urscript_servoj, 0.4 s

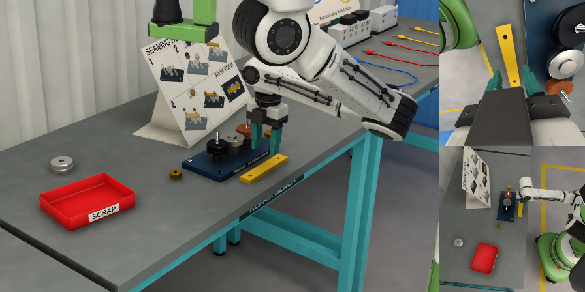R joints -40 -56 73 127 53 -98 -82, 431 -373 68, 0 0 -100, 95 -32 0, 47. Torso joints 484. Base. Camera 28 1107 797, 30 -85 -43, -94 -34 1
servoj([-0.6990, -0.9722, 1.2710, 2.2198, 0.9223, -1.7140, -1.4288])
rq_move(127)
set_torso([0.484])
set_base([0.000, 0.000, 0.0000])

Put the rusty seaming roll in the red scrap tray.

servoj([-0.9209, -1.0593, 1.5196, 2.1203, 1.1041, -1.7881, -1.3896])
rq_move(48)
